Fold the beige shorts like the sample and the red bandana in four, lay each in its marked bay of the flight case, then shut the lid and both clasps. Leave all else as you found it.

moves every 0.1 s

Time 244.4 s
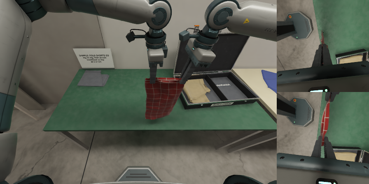C550 R551587342490599500500500600010e635529307 L516587342505600500500500600003e430505330 E500549

B507458502
B508455502
B509451502
B509447503
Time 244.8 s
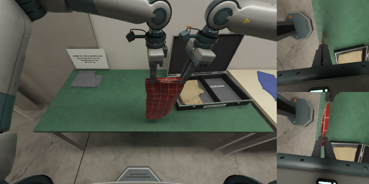C550 R551587342490599500500500600010e632529306 L516587342505600500500500600003e427505330 E500549

B510444503
B511441503
B511439503
B511437503
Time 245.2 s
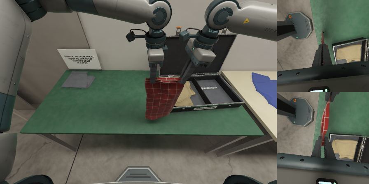C550 R551587342489599500500500600010e635529307 L516587342505600500500500600003e430505330 E500549

B511435503
B512433504
B512431504
B512430503
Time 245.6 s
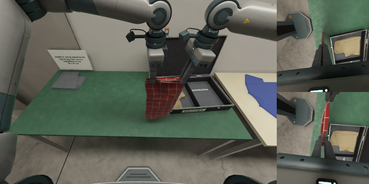C550 R551587342489599500500500600010e631529306 L516587342505600500500500600003e426505330 E500549

B512429503
B513429504
B513429504
B512429503
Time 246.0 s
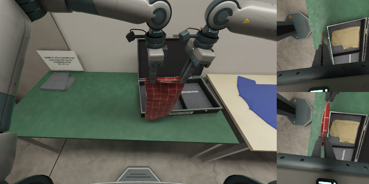C550 R551587342489599500500500600010e630529306 L516587342505600500500500600003e426505330 E500549

B512429503
L499499498 B512430504
B512431504
B512433503
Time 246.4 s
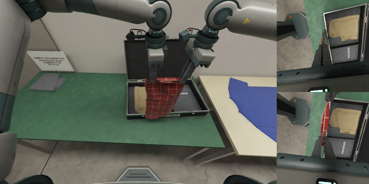C550 R551587342489599500500500600010e631529306 L516587342505600500500500600003e426505330 E500549

B512435503
B512436503
B511438504
B510441503
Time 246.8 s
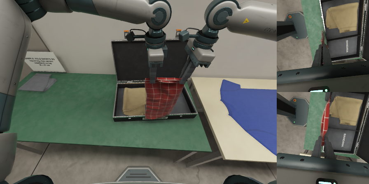C550 R550587342489599500500500600010e631529306 L516587342505600500500500600003e426505330 E500549

B510444503
B509447503
B509450503
B508454502
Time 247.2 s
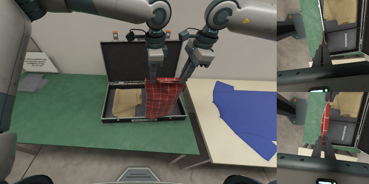C550 R550587342489599500500500600010e631529306 L516587342505600500500500600003e426505330 E500549

B508457502
B506461502
B506465502
B505470501
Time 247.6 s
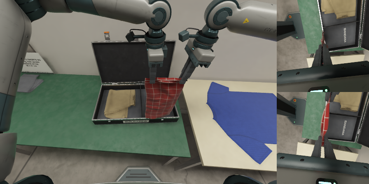C550 R550587342489599500500500600010e632529306 L516587342505600500500500600003e427505330 E500549

B505474501
B504478501
B503483501
B502488501
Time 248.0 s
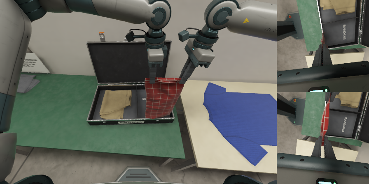C550 R550587342489599500500500600010e633529307 L516587342505600500500500600003e428505330 E500549

B501492501
hold
hold
hold
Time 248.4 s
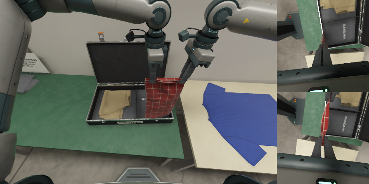C550 R550587342489599500500500600010e634529307 L516587342505600500500500600003e429505330 E500549

hold
hold
hold
hold
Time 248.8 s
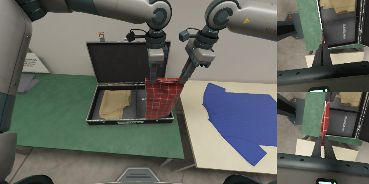C550 R551587342489599500500500600010e634529307 L516587342505600500500500600003e429505330 E500549

hold
hold
hold
hold
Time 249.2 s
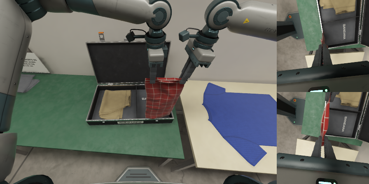C550 R551587342489599500500500600010e634529307 L516587342505600500500500600003e430505330 E500549

hold
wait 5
R498499500 L498499500
R498499502 L498499502
R498499506 L498499505
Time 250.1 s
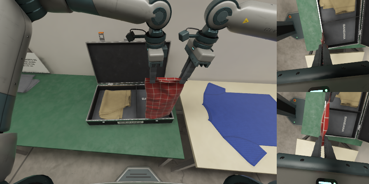C550 R551587342489599500500500600010e634529307 L516587342505600500500500600003e429505331 E500549

R497500509 L497500509
R497500513500499500500 L496501512500499500500
R496502516 L496502514
R496504517501499500500 L495504515
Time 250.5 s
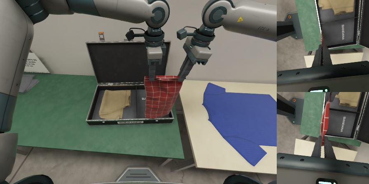C550 R550587347489599499499500600010e632530309 L515587347505600500499500600003e429507331 E500549

R495508515 L495508514501499500500
R494517513502499500500 L494518513
R494526511 L494527511502499500500e499515506
R494533512502500500500 L493533512503500500500e499518507
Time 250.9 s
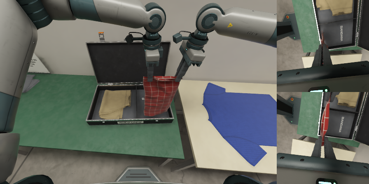C550 R549592351489599501498499600010e631532311 L514592351505600501499500600003e429510333 E500549

R494534514503500500500 L494534513503500500500e499518507
R495532517504500500500 L494532516504500500500e500520508
R495530520504500500500 L495530519e501519507
R496526523504500500500 L496526523504500500500
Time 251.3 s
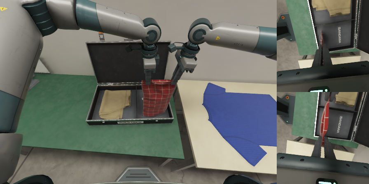C550 R547604357489599504498496600010e629538313 L513604357505600504499496600003e429515335 E500549

R497523526504500500500 L497523527504500500500
R498520529504500500500 L498520530504500500500
R498518532504500500500e488509511 L498519532504500500500
R499518533504500500500 L498518533504500499500
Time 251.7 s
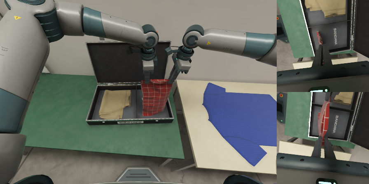C550 R547611367489599507498492600010e627542316 L512611366504600508499492600003e430521336 E500549

R499519533504500500500 L498519533504500499500
R498521532505500500500 L498521532504500499500
R499522531505500500500 L498523531505500500500
R498525529505501500500 L498525530e511520505
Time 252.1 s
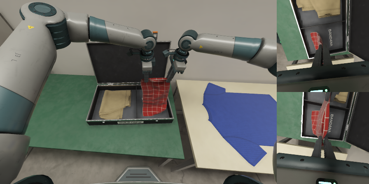C550 R547618377489599511498488599009e623545319 L512618377505599512499489599003e432527338 E500549

R499527529504500500500 L498527529505500500500
R499529528504500500500 L499528528504499500500
R499529529504500500500 L498529528505500500500
R498529528505500500500 L498530528
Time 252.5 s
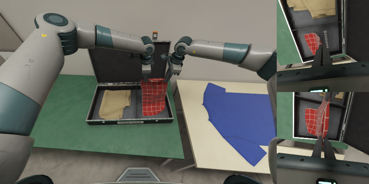C550 R547627387489598515498485599009e620551322 L512627386505599515499485599003e435533340 E500549

R498529529 L498529529505500500500
R498529528504500500500 L498529528
R498529529504500500500 L499529528504500500500e515526502
R499528529504501499500e481516510 L498528529504500500500
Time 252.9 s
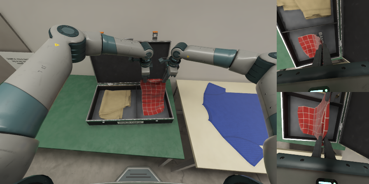C550 R546637396489598519498481598009e615556324 L512637396505598519499481598003e439541341 E500549

R499528529504501500500e479517511 L498528529504500500500
R499527528504501500500 L498527528504500500500
R499527527504500500500 L498527527504500500500
R499525526 L498525526504500500500
